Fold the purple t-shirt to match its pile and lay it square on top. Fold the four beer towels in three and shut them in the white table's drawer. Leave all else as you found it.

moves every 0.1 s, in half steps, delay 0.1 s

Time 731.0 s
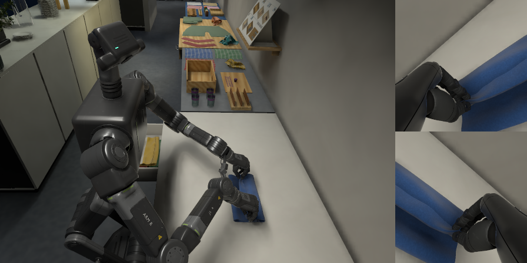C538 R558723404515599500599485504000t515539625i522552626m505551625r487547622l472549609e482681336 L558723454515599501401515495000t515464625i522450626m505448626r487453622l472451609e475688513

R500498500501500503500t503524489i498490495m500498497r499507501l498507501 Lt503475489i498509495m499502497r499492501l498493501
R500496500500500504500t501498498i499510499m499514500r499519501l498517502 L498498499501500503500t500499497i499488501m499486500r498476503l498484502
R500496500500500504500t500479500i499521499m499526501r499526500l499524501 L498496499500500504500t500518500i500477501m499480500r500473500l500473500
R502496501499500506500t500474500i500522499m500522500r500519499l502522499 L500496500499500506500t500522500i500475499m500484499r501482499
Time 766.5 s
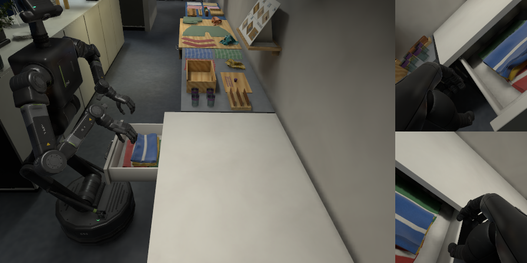C538 R414712501517598501598483505042t515518624i521575625m504576625r488576622l473578609e358682424 L391728590525597497404526512042t515482624i521425625m504425625r488425621l472422610e323658660

B481475503
B473465504
L494494489501500498500 B468459505
B468459506
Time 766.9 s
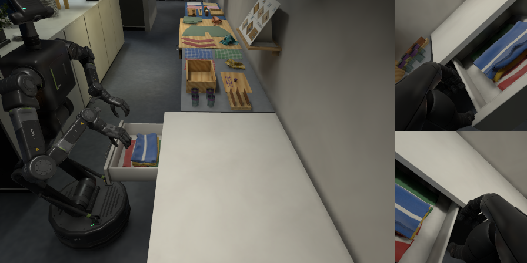C538 R406712490517599501598483506042t515518624i521575625m504576625r488576622l473578609e351681414 L382728578525597497404525511042t515482624i521425625m504425625r488425621l472422610e314658650

B472463505
B479473504
B489485502
hold
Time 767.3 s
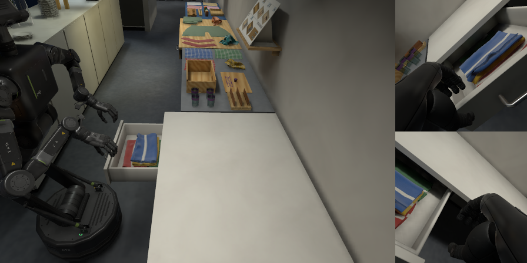C538 R394711475518598502598482507042t515518624i521575625m504576625r488576622l473578609e342682399 L369727563526597498404526510042t515482624i521425625m504425625r488425621l472422610e300658634

hold
hold
hold
hold
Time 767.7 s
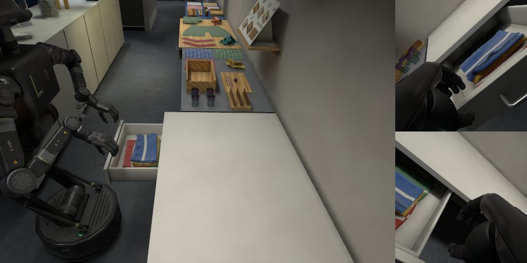C538 R396712477517599501598483507042t515518624i521575625m504576625r488576622l473578609e341682398 L371728564526597497404526510042t515482624i521425625m504425625r488425621l472422610e300658633

hold
hold
hold
hold
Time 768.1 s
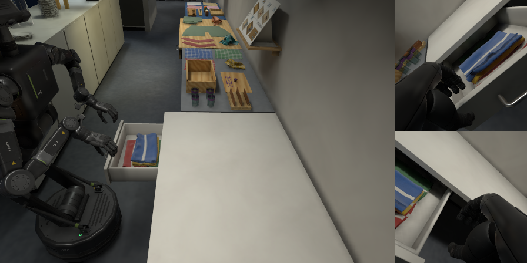C538 R395711476517598501598483507042t515518624i521575625m504576625r488576622l473578609e341682398 L370728564526597497404526510042t515482624i521425625m504425625r488425621l472422610e300658633

L500504500
L496508498
L494514499
L492520499
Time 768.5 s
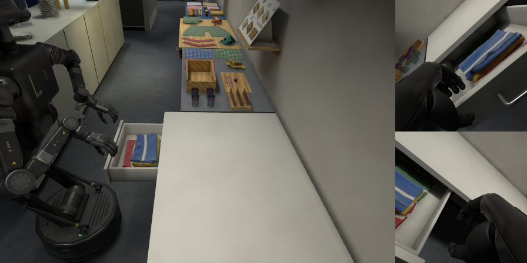C538 R395712476517598501598483507042t515518624i521575625m504576625r488576622l473578609e341682398 L369729564526597497404526510042t515482624i521425625m504425625r488425621l472422610e299658633

L491528500501500498500
L493532501
L496532500499498497500
L496534498499498497500
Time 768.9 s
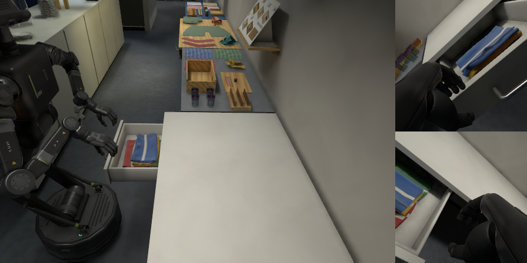C538 R395711476517598501598483507042t515518624i521575625m504576625r488576622l473578609e341682398 L367735564527596498404527510042t515482624i521425625m504425625r488425621l472422610e297661631

L498536499500498496500
L501538498500496496500
L503538499499496493500
L505534498500496491500
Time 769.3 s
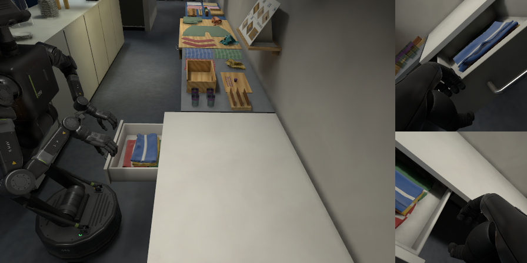C538 R395711476517598501598483507042t515518624i521575625m504576625r488576622l473578609e341682398 L367743564530595497405530507042t515482624i521425625m504425625r488425621l472422610e294666627

L507528499500496491500
L512522497500494491500
L523518497499492488500
L533514500499492487500e504530477
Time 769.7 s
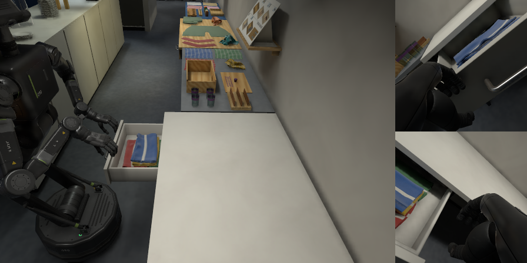C538 R395711476517598501598482507042t515518624i521575625m504576625r488576622l473578609e341682398 L369748563537593498407537504041t515482624i521425625m504427625r488425621l472422610e291672623

L539510500500494489500m499497501
L539506500500494489500m499496501
L539504502500496491500
L539504502500496491500m500495501
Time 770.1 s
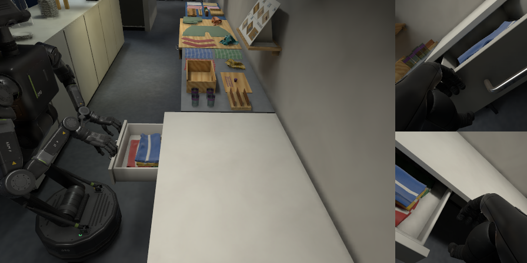C538 R395712476517598501598483507042t515518624i521575625m504576625r488576622l473578609e341682398 L376750563545589500411545500040t515482624i521425625m504427625r488425621l472422610e292677618

L540502503501496492500
L539502502501496492500
L541502501500498491500m499495500
L541502501499498493500
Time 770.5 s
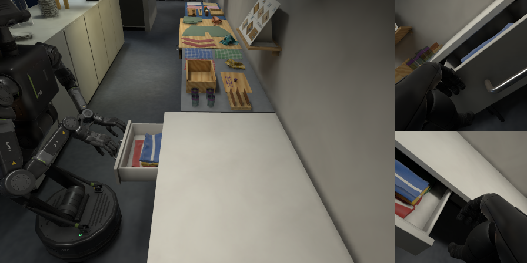C538 R395711476517598501598483507042t515518624i521575625m504576625r488576622l473578609e341682398 L383751564550586501414550498041t515482624i521425625m504426625r488425621l472422610e294681615

L541500501501498494500m499494501
L540500503501498494500
L542500504500498491500
L542500504501498492500m500495501e523512488
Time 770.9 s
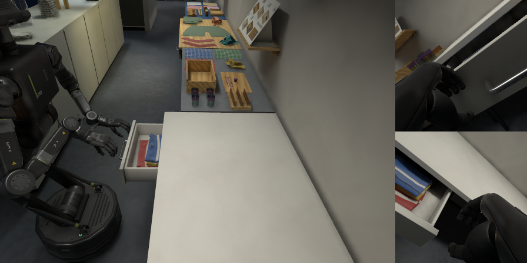C538 R395711476517598501598483507042t515518624i521575625m504576625r488576622l473578609e341682398 L391752564555584502416555497042t515482624i521425625m504425625r488425621l472422610e296685611

L542498504501498494500e525510489
L540498503501498494500e522510490
L540500503499500493500
L540500503499500493500
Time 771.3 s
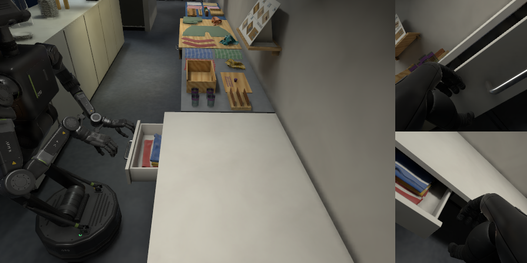C538 R395712476517598501598483507042t515518624i521575625m504576625r488576622l473578609e341682398 L398752564559581503419559496042t515482624i521425625m504425626r488425621l472422610e301687609

L540500503501500494500
L540498503501500494500
L540498503501500494500
L541498501501500494500
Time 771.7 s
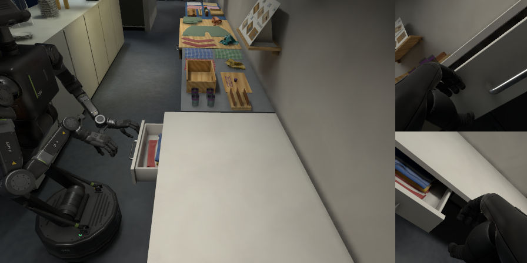C538 R395711476517598501598483507042t515518624i521575625m504576625r488576622l473578609e341682398 L406753565563578503422563497042t515482624i521425625m504425626r488425621l472422610e305690606

L540498503501500494500
L539498502501500494500
L539500502501500494500
L541500501501500494500m500495500
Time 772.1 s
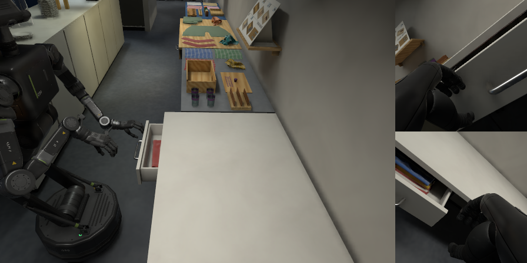C538 R395711476517598501598483507042t515518624i521575625m504576625r488576622l473578609e341682398 L413753565566575503425566497042t515482624i521425625m504425626r488425621l472422610e309692604

L541498501501500494500
L541498501500500496500
L540498503500500496500
L540498503500500496500
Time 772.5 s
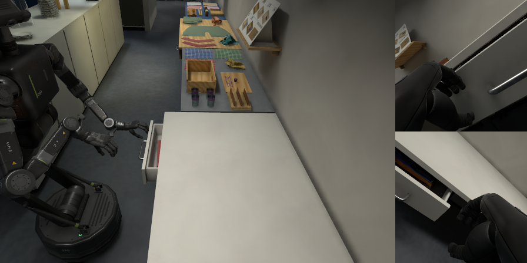C538 R395711476517598501598483507042t515518624i521575625m504576625r488576622l473578609e341682398 L421753565569572503428569497042t515482624i521425625m504425625r488425621l472422610e315693600

L540498503500500496500
L540498503500500496500m500496501
L541498501500500496500
L541496501
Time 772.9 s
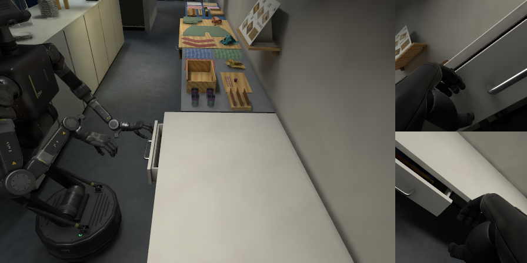C538 R395712476517598501598483507042t515518624i521575625m504576625r488576622l473578609e341682398 L428753566572570503431572497042t515482624i521425625m504425625r488425621l472422610e321694598

L540496503502500496500
L539498502
L536498503499500497500
L530496501499500497500
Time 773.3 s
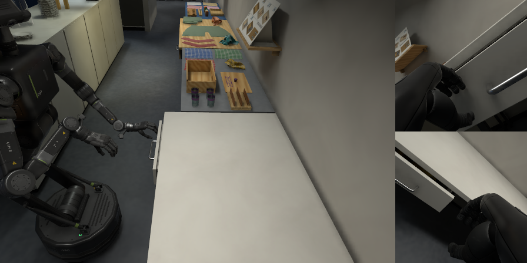C538 R395712476517598501598483507042t515518624i521575625m504576625r488576622l473578609e341682398 L436753566573568503432573497042t515482624i521425625m504424625r488425621l472422610e327694594

L523496502
L517498501
hold
L506498501m500497500
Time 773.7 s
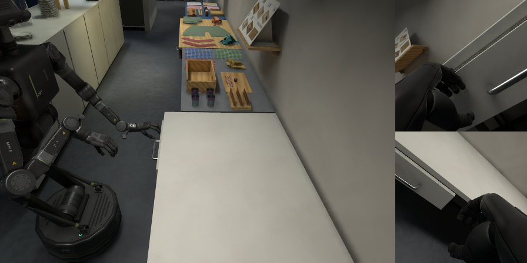C538 R395712476517598501598483507042t515518624i521575625m504576625r488576622l473578609e341682398 L439753566574567503433574497042t515482624i521425625m504424625r488425621l472422610e331694593

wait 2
Lm500497501
hold
L504498500
L506498501
L508498501
L510498502
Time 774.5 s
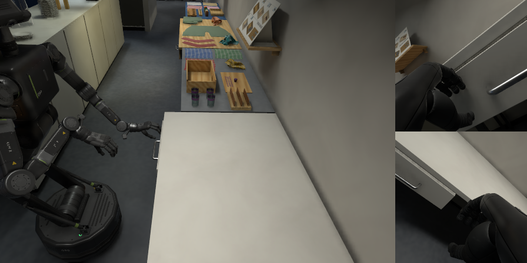C538 R395712476517598501598483507042t515518624i521575625m504576625r488576622l473578609e341682398 L440753566574567503433574497042t515482624i521425625m504425625r488425621l472422610e331694592

L511498500
L511498500
L509498500
L509498500
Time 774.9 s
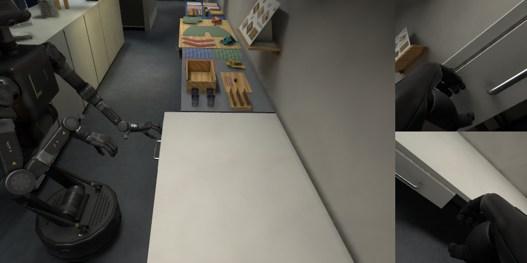C538 R395712476517598501598483507042t515518624i521575625m504576625r488576622l473578609e341682398 L441753566574567503433574497042t515482624i521425625m504425625r488425621l472422610e332694592

L511498500
hold
L508496501m500498500
L508496501
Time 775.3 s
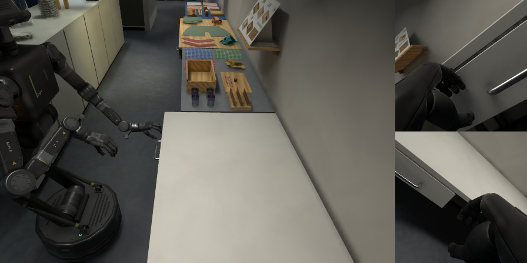C538 R395712476517598501598483507042t515518624i521575625m504576625r488576622l473578609e341682398 L443753566574567503433574497042t515482624i521425625m504425625r488425621l472422610e334694591

L511498500
L511498500
L511498500m500497501
L510498502
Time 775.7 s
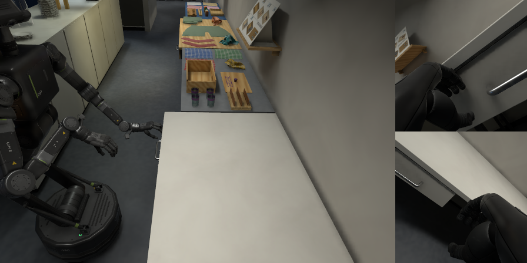C538 R395712476517598501598483507042t515518624i521575625m504576625r488576622l473578609e341682398 L444753566574567503433574497041t515482624i521425625m504426625r488425621l472422610e335694590

L511498500
L513498501502500501500m500495501
L502500501500500500500
Lm500493502
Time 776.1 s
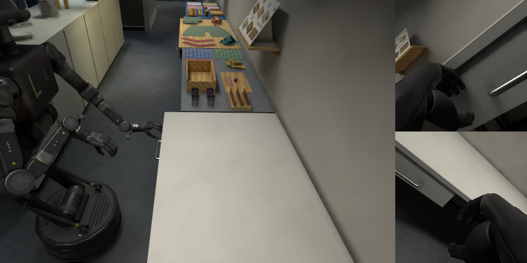C538 R395711476517598501598482507042t515518624i521575625m504576625r488576622l473578609e341682398 L444753566575566504434575497040t515482624i521425625m504428625r488425621l472422610e335694590

L502500501
Lm500495501
hold
hold
L496496500501500503500
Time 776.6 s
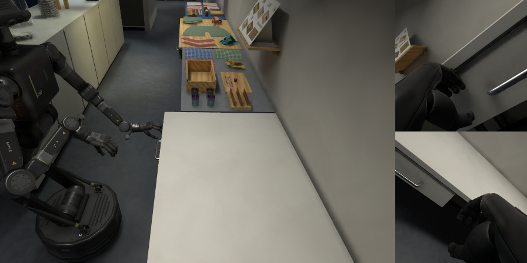C538 R395712476517598501598483507042t515518624i521575625m504576625r488576622l473578609e341682398 L444753566575566503434575497042t515482624i521425625m504424626r488425621l472422610e335694590

L485494500500500504500
L471492500500500504500m500498500
L461490500501500507500m500503499
L452484498500500509500m500504499
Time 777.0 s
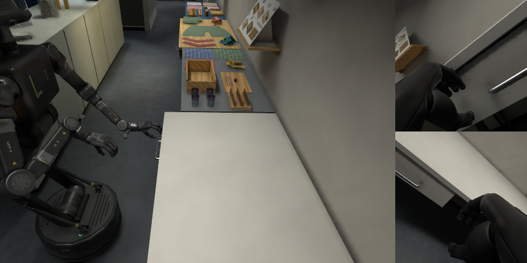C538 R395712476517598501598483507042t515518624i521575625m504576625r488576622l473578609e341682398 L440752566573568504432573497043t515482624i521425625m504421626r488425621l472422610e331694592

L446478498500500511500
L444472497500500515500
L449466497498500519500
L453458497499500522500
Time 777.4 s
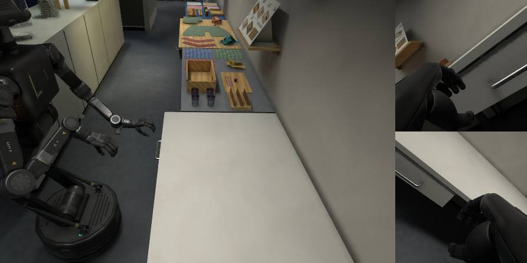C538 R395712476517598501598483507042t515518624i521575625m504576625r488576622l473578609e341682398 L428748565566575504425566497042t515481624i521425625m504424625r488425621l472422610e320694599

L456454496499500522500e479468552
L458452496500502524500
L458452496499502526500
L460450495499500526500
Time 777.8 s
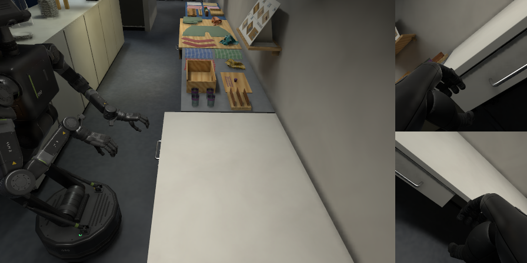C538 R395712476517598501598483507042t515518624i521575625m504576625r488576622l473578609e341682398 L418738565553585503415553497042t515481624i521425625m504425625r488425621l472422610e314688609

L465448495499500526500
L467448496499500526500
L469448497499500526500
L473452497498500523500
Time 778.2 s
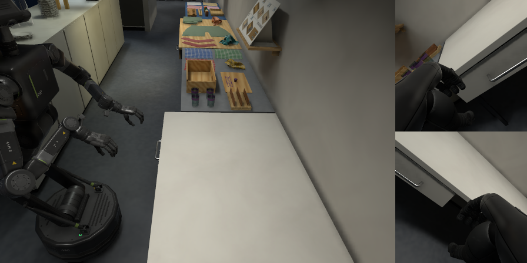C538 R395712476517598501598483507042t515518624i521575625m504576625r488576622l473578609e341682398 L410728564537593502407537496042t515481624i521425625m504425625r488425621l472422610e316679618

L479458497498500519500
L486468498500500515500
L492476499500500511500
L496488498e511490505
